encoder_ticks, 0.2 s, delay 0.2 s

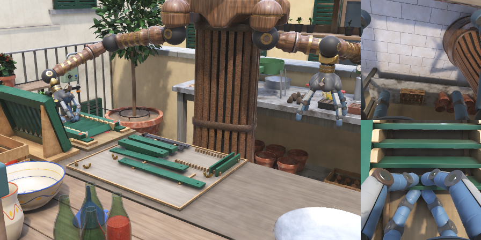R joints 105 81 -111 74 125 -81 19, 368 -723 51, 16 61 -78, 56 -70 -44, 15, tips 0 -18 178, 16 -2 178, -2 17 178, -16 2 178. L joints 105 81 -83 130 87 -101 154, 395 548 245, 0 0 -100, 63 -77 0, 195, tips 0 110 179, 110 0 179, 0 -110 179, -110 0 179. Torso joints 397. Base. Camera 2086 582 728, -89 -35 -31, -37 93 1
3238,2972,785,2888,3473,1129,2266,15,0,-18,178,16,-2,178,-2,17,178,-16,2,178,3238,2972,1102,3527,3044,899,3800,195,0,110,179,110,0,179,0,-110,179,-110,0,179,397,0,0,2048

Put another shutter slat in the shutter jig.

3238,2976,790,2883,3475,1121,2264,20,0,-21,178,19,-1,178,-1,19,178,-19,1,178,3238,2972,1102,3527,3043,899,3800,195,0,110,179,110,0,179,0,-110,179,-110,0,179,397,0,0,2048
